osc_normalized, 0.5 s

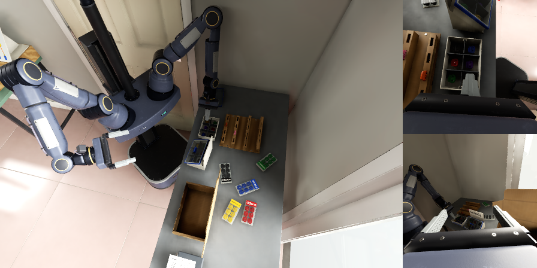R 386 -219 393, 39 91 -16, 90 -41 -12, 110. L 345 241 50, 27 -42 -87, -85 -53 0, 0. Base. Camera 869 -263 1131, -38 32 -87, 70 71 -4

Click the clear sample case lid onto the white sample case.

[-0.002, -0.004, 0.000, 0.000, 0.000, 0.000, -1.00, 0.002, -0.002, 0.171, 0.003, -0.001, 0.002, 0.09, 0.000, 0.000, 0.000]
